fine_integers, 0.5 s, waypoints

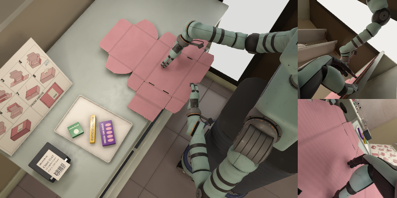R 515 -66 836, 25 1 -97, 10 99 3, 81, tips 12 -11 103, 18 89 104, 3 90 106. L 333 22 861, 47 -64 -61, -40 46 -79, 30, tips 13 -18 104, 18 -60 105, 4 -60 105. Base. Camera 171 651 2162, 21 -33 -92, -81 -58 2
51530,-6593,83566,1521,28884,310,8060,1157,-1114,10287,1772,8933,10414,332,9014,10559,33268,2175,86104,-8741,24643,-12326,3012,1255,-1759,10444,1763,-6038,10543,353,-6023,10529,0,0,0

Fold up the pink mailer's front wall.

51303,-6668,82056,1547,28867,392,8060,1423,-1003,10332,1785,8896,10429,386,8924,10535,34935,2714,88209,-8797,24860,-11969,1871,1256,-1834,10432,1759,-6052,10546,356,-6041,10535,12,3,1
